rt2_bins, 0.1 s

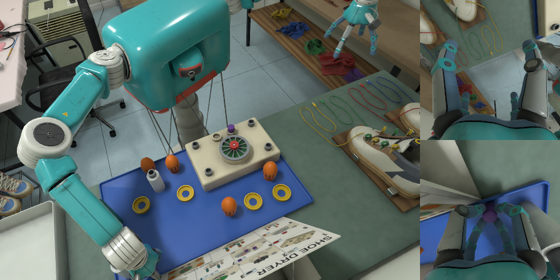R 482 -539 839, 0 0 -100, -100 -7 0, 24, tips 0 -19 124, 19 0 124, 0 18 124, -18 0 123. L 521 298 1145, 0 0 -100, 0 -100 0, 126, tips 0 73 123, 73 0 123, 0 -73 123, -73 0 123. Base. Camera 761 -469 1631, -48 37 -80, 70 71 -9

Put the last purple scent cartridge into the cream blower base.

0 125 136 137 128 128 130 213 128 130 127 124 128 127 128 125 127 130 128 127 128 128 128 128 128 128 0 128 128 128 128 128 128 128 128 128 128 128 128 128 128 128
